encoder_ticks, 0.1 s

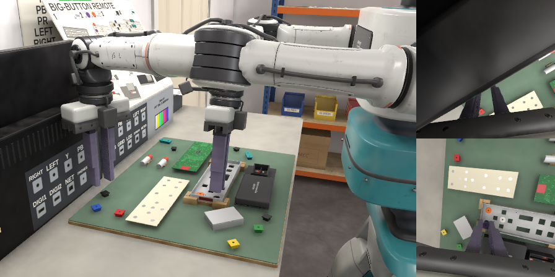R joints 91 7 -95 95 -89 74 -90, 392 94 899, 1 21 -98, -3 -98 -21, 16. L joints 94 7 -105 37 104 -84 2, 632 139 903, 0 0 -100, -43 -90 0, 24. Torso joints 347. Base. Camera 257 773 1267, 21 -91 -36, -97 -24 3
3085,2124,971,3127,1032,2885,1024,16,3115,2133,851,2467,3231,1088,2076,24,347,0,0,2048

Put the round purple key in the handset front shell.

3086,2127,971,3131,1030,2884,1027,13,3114,2136,850,2472,3229,1091,2079,24,347,0,0,2048
